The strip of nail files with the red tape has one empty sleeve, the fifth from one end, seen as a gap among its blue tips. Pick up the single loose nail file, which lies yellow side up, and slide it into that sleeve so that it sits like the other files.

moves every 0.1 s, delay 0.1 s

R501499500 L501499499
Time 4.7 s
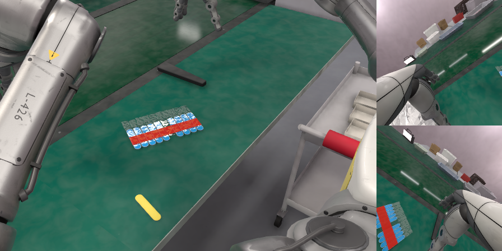C539 R506594473500600500421500561104t509490633i525612635m507613635r489613631e600581491 L431587373500600500579500439104t509510633i525388635m506387635r489387631e451579279

Li499500500m500502500
Li497500500m499521498r499511501
R501499499 Li494500500m498547484r499545493
Li493500500m500558458r500563468
Lm501540454r501552444
Lm502516468r502523451
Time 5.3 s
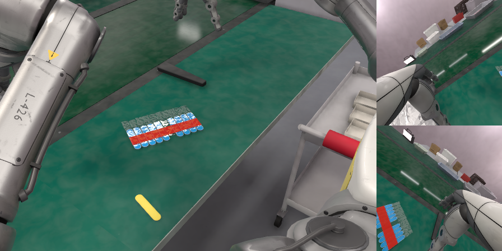C539 R506594473500600500421500561104t509490633i525612635m507613635r489613631e600581491 L431587373500600500579500439082t509510633i519388634m505437616r487434622e451579278

Lm501504488
Lm500501493r500500492
Lm500500495
Ri499500500m500498500
Ri497500500m499479498r500489501
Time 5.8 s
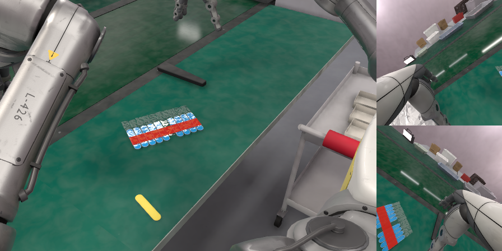C539 R506594473500600500421500561104t509490633i525612635m507613635r489613631e600581491 L431587373500600500579500439073t509510633i517389635m506453581r489457572e451579278

Ri494500500m498453484r499455493
Ri493500499m500442458r499437468
Rm501460454r500448443
Rm502484468r500477450
Rm501496488r501495478
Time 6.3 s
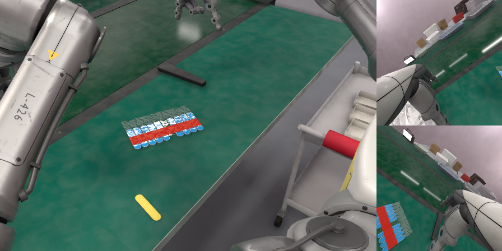C539 R506594473500600500421500561075t509490633i517612634m506550597r488547598e600581491 L431587373500600500579500439073t509510633i517389635m507453580r489457572e451579278

Rm500499493r501500493
Rm500500495
Rr501501497
R500500498498501501500t501505501i500491502 L504503500500502500500t501495501i500503501
R496500495494502502500t501508501i499488502 L511513501500507500500t501492501i499507501
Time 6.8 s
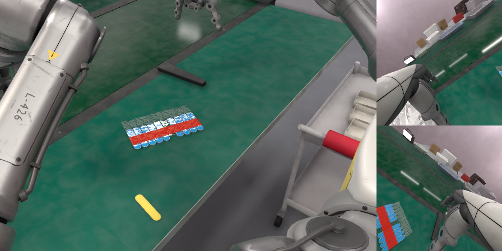C539 R506594473500600500421500561074t509490633i517612634m507547580r489543572e600581491 L431587373500600500579500439073t509510633i517389635m507453580r489457572e451579278

R493501492490504504500t502511500i500487501 L517522503500512500500t502489500i500510500
R492502491488505505500t502510500i500489499 L520526503500515500500t502490500i500510500
R492502491486506505500t502510499i500490495 L522527503500518500500t502490499i500509498
R493502492485506506500t502509496i500490492 L522525503501519500500t502491496i500509495
R494502493485506506500t502510493i500491490 L520524503501519500500t502490492i499510492
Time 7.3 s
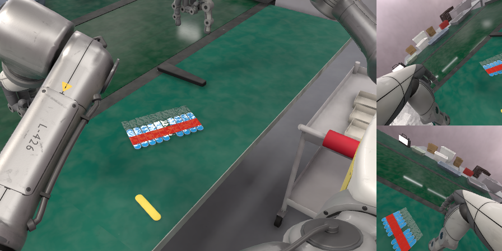C539 R502594468493598483425506566049t511505634i516592634m507547580r490544572e599584491 L439598374500600499564500423051t511495634i517404635m507453580r489457572e452585274

R495502494486506506500t502510490i500491493 L519523503500519499500t503490490i500509490
R495502494486506506500t502510492i500491496 L519522503500519499500t502490492i500509493
R495502494485505506500t502510495i501490499 L519521503500519500500t502490496i501509496
R495502494485505506500i501495500 L518520502500519500500t501493499
R495502494486506505500t501505500i501495500 L518520502500519499500t501495500
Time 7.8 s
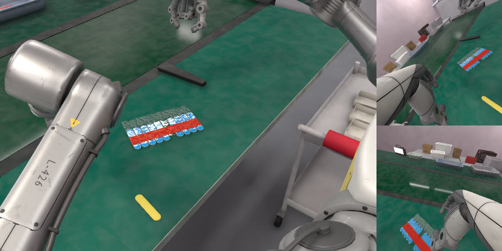C539 R498595464480589459431517571024t515521622i517577624m507547580r490544572e601590492 L449611376500600500534500406026t515479622i517420624m507453580r489457572e453592269

R495502494486506505500t500504500i500496500 L517520502500518499500i500504500
R496502494485506506500t501504500 L517520502500518500500t499504502i500502500
R496503494485506506500 L517519503500519500500t500495498i502512497m500500498r500500498
R496503494485506506500t500501500i500498499 L517519503500519500500t500497499i500501500m500501500r500500499
R495502494486506506500t500504499i501494498m500500498r500500498 L516519502500519499500t501490497i501505498m500500499r500500499
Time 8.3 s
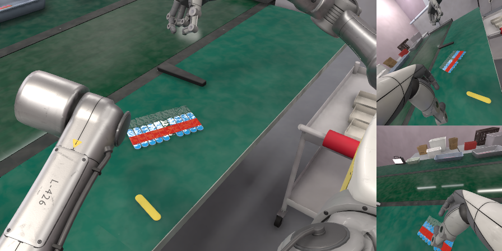C539 R494596461466573441437529572015t516528622i518571624m507547580r490544572e603598493 L458622377500600500501500400019t515476623i518427623m507453580r489457571e453598269

R495503494486506506500t500502500i500499500m500500501r499500500 L516519502500519499500t500500501i499496502m500500501r500500501
R496503493485505505500t500503500i500498500m500500501r499500500 L515519502500519500500
R496503493485505505500t500500501i500503501r500500501 L515519502500519500500t499503501
R495503493485506506500 L515520502500519500500
R495503492485506506500 L515520502500518500500i500499500
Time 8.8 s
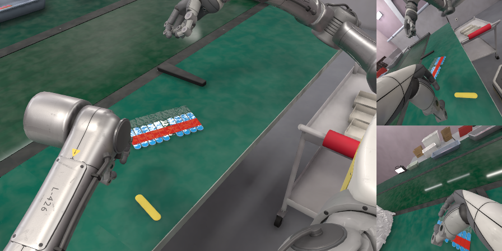C539 R491597457453551428440541569010t516531622i518569623m507547580r489544571e606607492 L466632378500600500466500406015t516472623i517427624m507453580r489457571e452605272

R495503492485506506500 L515521502500518500500
R495503492486506506500 L514521502500519500500
R494504491486506506500 L513522501500519500500
R493504490485506506500 L513523502500518500500
R493504490485506505500 L511523501500516500500
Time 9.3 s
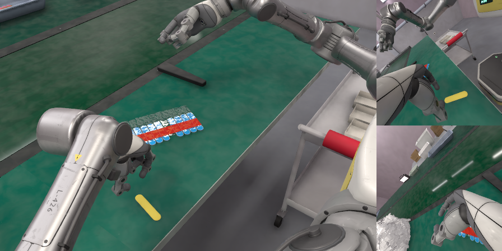C539 R487598453440526424443552563012t516531623i518571624m507547580r489544571e607619490 L473644380500600500437500423016t516472622i517426624m507453580r489457572e451613277

R492504490486506505500 L508520501500513500500
R492503489488505505500 L506518500500508500500
R493502489490504504500 L505518500500504500500
R495502492494502503500 L503515500
hold
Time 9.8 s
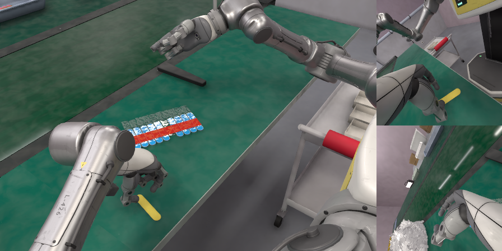C539 R482599448432503427443561555012t516531623i518571624m507547580r489544571e603632486 L477655380500600500423500437016t516472622i517426624m507453580r489457572e452620281

L501501499
hold
hold
hold
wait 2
R502498499 L501498499
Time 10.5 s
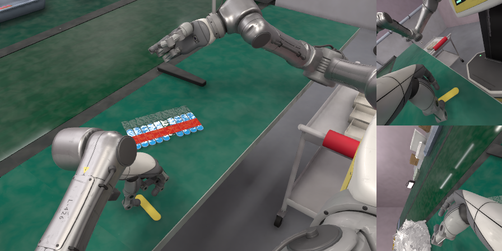C539 R481600447432500427443561554012t516531623i518571624m507547580r489544571e603634485 L477657380500600500423500437016t516472622i517426624m507453580r489457572e452622281

hold
hold
hold
L501504500
L501509500
L501511500
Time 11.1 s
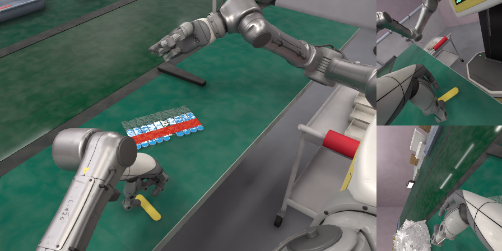C539 R481599447432500427443561554012t516531623i518571624m507547580r489544571e603634485 L477658380500600500423500437016t516472622i517426624m507453580r489457572e452622281

L500510500
L500509500
L501506500
L501503500
hold
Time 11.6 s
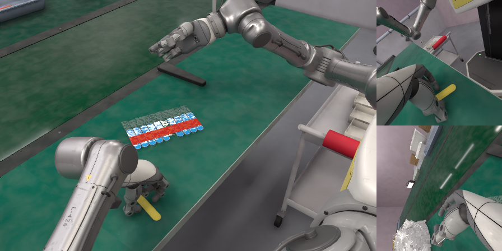C539 R481599447432500427443561554012t516531623i518571624m507547580r489544571e603634485 L477662380500600500423500437016t516472622i518426624m507453580r489457572e453625281

hold
Lt500498500i500501500
Lt501495500i500505500
Lt501495500
Lt501495500
Lt501495500i501504501
Lt501495500i501504501
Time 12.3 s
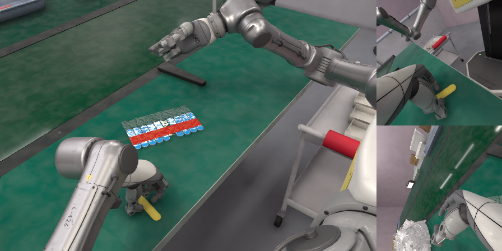C539 R481599447432500427443561554012t516531623i518571624m507547580r489544571e603634485 L477662380500600500423500437009t517467622i518430623m507453580r489457572e453625281

Lt501495500i501505500
Lt501495500i500505500
Lt500499500i499501500
Lt500496498i500504498m500500499r500500499
Lt501495498i501505498m500500496r500500497
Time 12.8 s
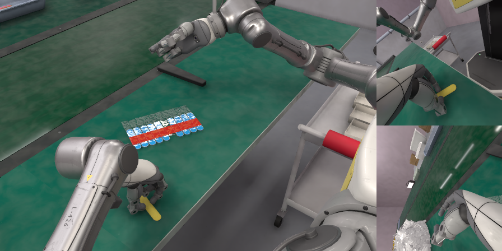C539 R481599447432500427443561554012t516531623i518571624m507547580r489544571e603634485 L477662380500600500423500437002t517462623i518434624m507453580r489457572e453625281

hold
Lt501494498m500500497r500500497
Lm500500497r500500497
Lt500494498m500500497r500500497
L501499499
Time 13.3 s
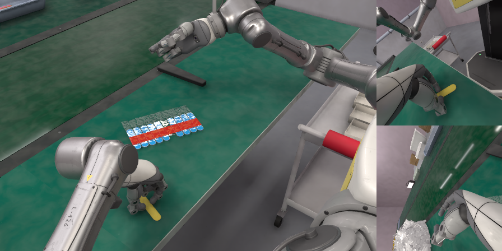C539 R481599447432500427443561554012t516531623i518571624m507547580r489544571e603634485 L477662380500600500423500437002t518462622i519434624m507453575r489457567e453625281

L501496499t500495498m500500497r500499497
L501493499
L500490500
L501489500499499500500t500495498m500499498r500499498
L500485500499498498500
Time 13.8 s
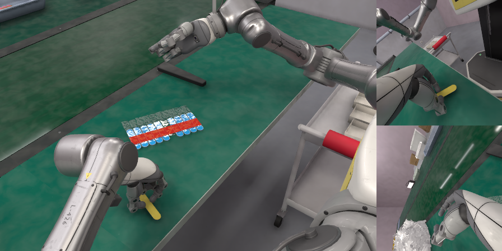C539 R481599447432500427443561554012t516531623i518571624m507547580r489544571e603634485 L477660380500600500423500437002t518461622i519434624m507453571r489456563e453624281

L500481501499496495500
L498479503498492491500
L497479505496489488500
L497481506496487486500
L497482507496487486500
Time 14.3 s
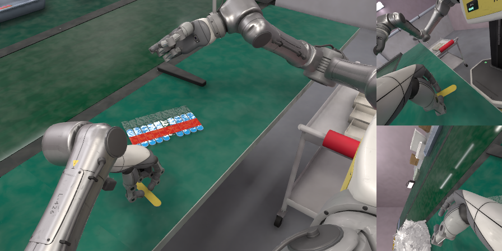C539 R481599447432500427443561554012t516531623i518571624m507547580r489544571e603634485 L477651382512599497430506428002t518461622i519434624m507452569r489455562e451620282

L497484507496486486500
L497485507496486486500e499496502
L497487507496487486500e499497501
L497488508496487486500
L497489508496487486500
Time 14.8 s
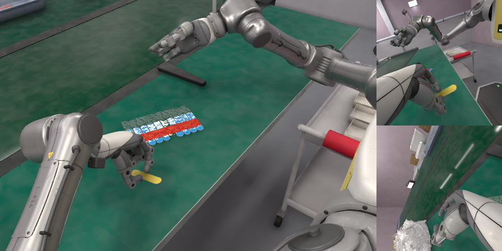C539 R481599447432500427443561554012t516531623i518571624m507547580r489544571e603634485 L476643385537593495453515413002t518461622i519434624m507452569r489455562e451618282

L497488508496486486500
L498489508496486485500
L498490508496487486500
L497491508496487486500
L497491509496486486500
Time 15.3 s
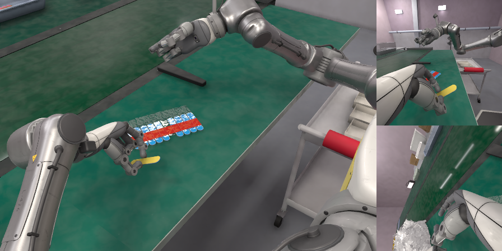C539 R481599447432500427443561554012t516531623i518571624m507547580r489544571e603634485 L475637390561579500479516404002t518461622i519434624m507452569r489455562e451618282

L498491509496486486500
R501499499 L498491508496487486500t500495498i501506497r500499500
R500499498 L498492508496487486500t500495498
R498499496e496499500 L498492509496486486500t500495499
R497499494e494499499 L498492509496486486500t500495499
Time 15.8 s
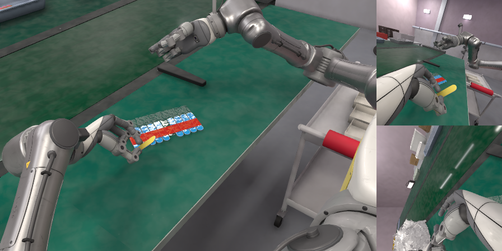C539 R481599447432500427443561554012t516531623i518571624m507547580r489544571e602634485 L474632395578562511506509401002t518462622i519434624m507452569r489454562e452619280

R497499494e493500498 L498492508497486486500t500495498
R496499493e492502498 L498492508497487486500t500495498
R495500492500501500500e491502498 L499492509496487486500t500494498
R495500491e490502497 L499491510496486486500t500494498
R495499491499500500500 L499491509496486486500t500494498
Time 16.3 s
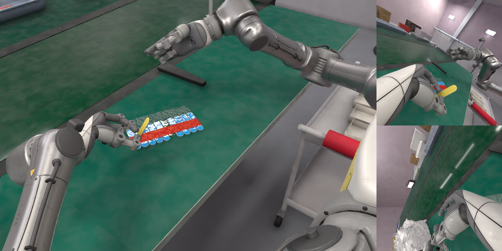C539 R479600444431501427443561555012t516531623i518571624m507547580r489544571e599634485 L473627401587542527531497405003t518462623i519434623m507452569r489454562e452617277

R494499490 L499492509496486486500t500494498
R493500490 L499491509496486486500t500494498e498483498
R493500490 L499490510496486486500t500494498
R494500490 L500491510496487486500t500494498i501505498
R495499491 L500491511496487486500t500494498
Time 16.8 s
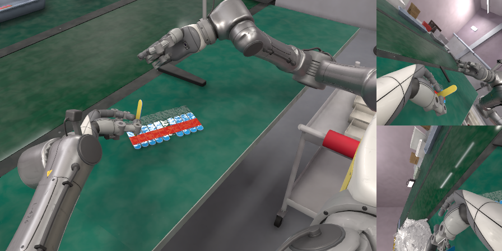C539 R475600439431500427443562554012t516531623i518571624m507547580r489544571e593636483 L472622407586522546551479416002t518462623i519434623m507452569r489454562e452609274

R495499491 L499490511495486486500t500494498
R495500492 L499489511495486486500t499495498e498476504
R496500492 L501489511496486486500t500495498e499508505
R496499493 L502489512496486485500t500494498e500534506
R496499494 L500487513496486485500t500494498e500541511
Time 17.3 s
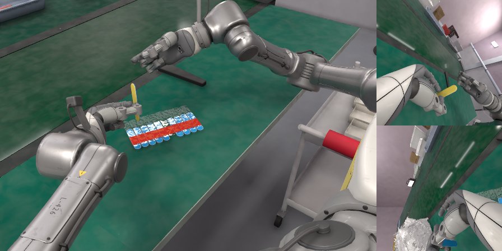C539 R472600435431500427443562554012t516531623i518571624m507547580r489544571e589637481 L471616414576507564561458432002t518462623i519434623m507452569r489454562e451600275

R497499495 L499484514497486485500t500494498e500536515
R499500496 L500485514497486486500t500495498
R499499496 L500485512497488488500t500494498
R499500497 L500487510498492491500t500494498
L500492506499496495500t500494498
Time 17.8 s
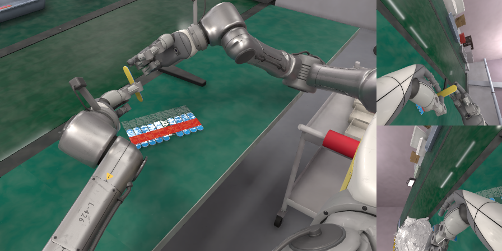C539 R469600432431500427443562554012t516531623i518571624m507547580r489544571e586637480 L470609421559495580562439451002t518462623i519434623m507452569r489454562e451616282

R501499499 L501497502t500494498
L501499500501499500500t500494498
L501499499t500494498
Lt500494498
Lt500494498
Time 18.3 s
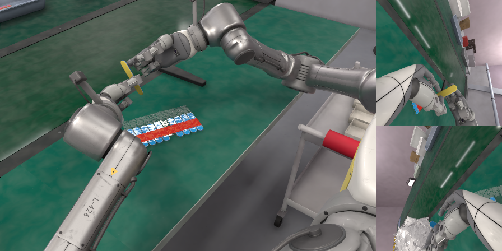C539 R469600432431500427443562554012t516531623i518571624m507547580r489544571e585637480 L470607423556493583561436454002t518462623i519434623m507452569r489454562e451618284

Lt500494498
Lt500494498
Lt500494498
Lt500494498i500505499
L502500500t500494498
Lt500495497
Lt500495498
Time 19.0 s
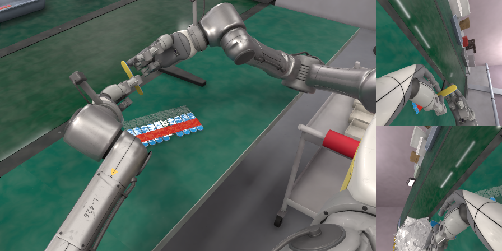C539 R469600432431500427443562554012t516531623i518571624m507547580r489544571e585637480 L470607423556493583561436454002t518461623i518434624m507452569r489454562e451619284

Lt500495498i501505497
Lt499495498
Lt499495498
R500499498501501499500 Lt499495498
R498499494502503499500 Lt499495498
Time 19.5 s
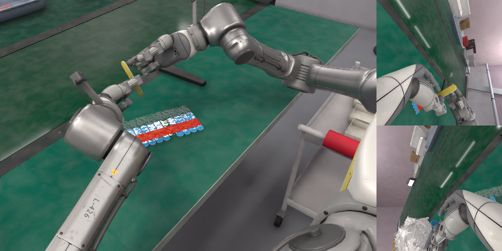C539 R469600432431500428443562554012t516531623i518571624m507547580r489544571e585637480 L470607423556493583561436454002t518461622i518434624m507452569r489454562e451619284

R497499491503503499500 Lt499495498
R496499491502503499500 Lt499495498
R496499492501502500500 Lt499495498
R497499494 Lt499495499
R498499497 Lt499495499
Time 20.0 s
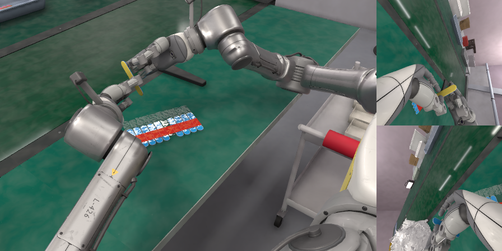C539 R467600428428503431447561559012t516531623i518571624m507547580r489544571e580637478 L470607423556493583561436454002t518461622i518434624m507452569r489454562e451619284

Lt499495498
Lt499495498
Lt499495498
Lt499495498
Rt501504500i500497500 Lt499495498
Rt501506500i500495500 Lt499495498
